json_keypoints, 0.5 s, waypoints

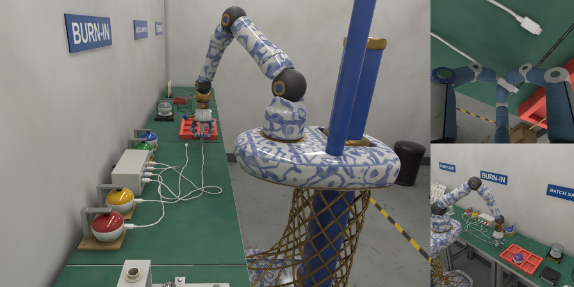R 341 -344 38, 0 6 -100, 0 -100 -6, 14, tips 0 -18 133, 12 6 131, -12 7 132. Base. Camera 349 953 535, -5 -93 -37, -100 4 4
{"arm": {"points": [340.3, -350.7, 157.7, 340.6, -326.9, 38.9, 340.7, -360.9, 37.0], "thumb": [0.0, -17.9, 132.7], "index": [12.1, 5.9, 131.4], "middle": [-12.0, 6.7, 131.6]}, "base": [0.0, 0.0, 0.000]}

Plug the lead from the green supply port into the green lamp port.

{"arm": {"points": [383.9, -307.0, 197.4, 371.1, -285.5, 79.6, 378.3, -304.0, 77.2], "thumb": [0.0, -13.5, 130.1], "index": [7.1, 3.9, 128.8], "middle": [-6.5, 4.0, 128.4]}, "base": [0.1, 0.0, 0.000]}
